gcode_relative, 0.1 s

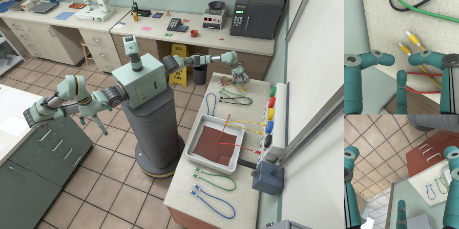R 218 -344 441, 0 0 -100, 57 82 0, 142, tips 0 -82 147, 71 41 147, -71 41 147. L 314 721 91, 53 22 -82, -34 -83 -44, 26, tips 0 21 132, 18 -11 133, -18 -10 132. Base. Camera 870 -338 1132, -52 33 -79, 62 78 -8

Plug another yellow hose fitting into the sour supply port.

T2 G91 G1 X-0.3 Y1.2 Z-10.1 A-1.7 B-0.4 C1.6 S25.9
